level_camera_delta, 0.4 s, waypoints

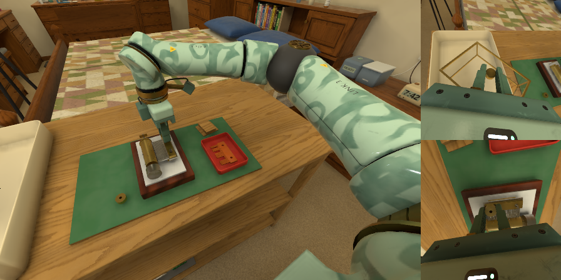R -131 335 356, 0 100 0, 51 0 -86, 23. L -522 231 156, -7 57 82, 100 0 8, 21. Base. Head -31 45. Camera 1224, 0 71 71, 100 0 0

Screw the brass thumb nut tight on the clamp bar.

R500500500500441500515 L500499500500500500479 B500500500
